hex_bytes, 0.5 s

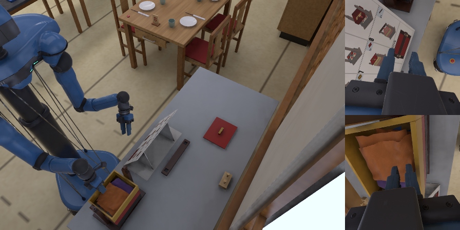R -377 1303 437, 26 95 -17, -80 31 52, 14. L -285 1306 790, 3 81 -58, -88 29 37, 30. Base. Camera 1531, 0 82 58, 100 0 0

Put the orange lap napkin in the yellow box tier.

7FF8126E689E800800D11800800800800800800ADB800800800
